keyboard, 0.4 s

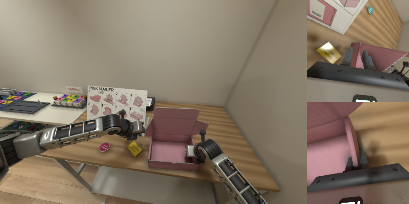R 214 552 302, 2 90 43, 100 1 -7, 13. L -55 444 352, 46 77 43, 87 -48 -7, 30. Base. Camera 572, 0 57 82, 100 0 0

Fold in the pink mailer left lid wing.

L> d43 r10 s7 i3 j22
